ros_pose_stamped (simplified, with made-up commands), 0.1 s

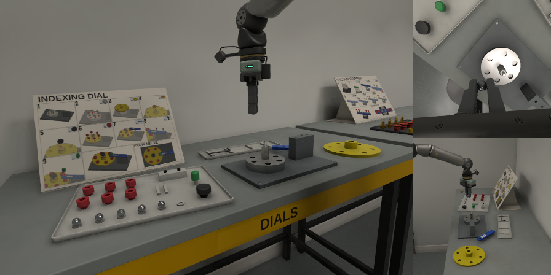R 202 -492 193, 0 0 -100, -70 -72 -1, 14. Camera 587 10 260, -42 -88 -22, -89 44 -6
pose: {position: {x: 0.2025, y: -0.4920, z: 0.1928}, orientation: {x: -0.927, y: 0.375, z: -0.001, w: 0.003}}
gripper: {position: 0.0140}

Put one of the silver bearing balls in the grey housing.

pose: {position: {x: 0.1511, y: -0.5008, z: 0.1733}, orientation: {x: -0.930, y: 0.369, z: -0.001, w: 0.003}}
gripper: {position: 0.0000}
